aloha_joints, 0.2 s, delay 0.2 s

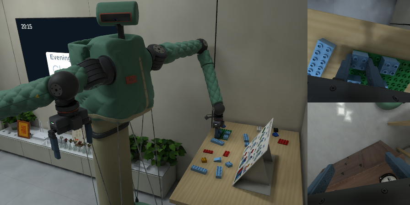R joints -57 76 75 129 95 -108 27, 440 -595 537, 0 0 -100, 0 100 0, 110. L joints 56 94 -114 115 59 -38 49, 321 637 25, 0 0 -100, -22 97 0, 30. Torso joints 849. Base. Camera 1145 -990 970, -62 70 -35, 76 65 -4
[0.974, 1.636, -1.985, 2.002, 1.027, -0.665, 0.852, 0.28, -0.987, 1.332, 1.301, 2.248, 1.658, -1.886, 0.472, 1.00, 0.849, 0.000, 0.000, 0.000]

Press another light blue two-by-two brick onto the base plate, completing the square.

[0.971, 1.636, -1.982, 2.002, 1.026, -0.666, 0.852, 0.39, -0.986, 1.333, 1.302, 2.248, 1.659, -1.887, 0.472, 1.00, 0.848, 0.000, 0.000, 0.000]
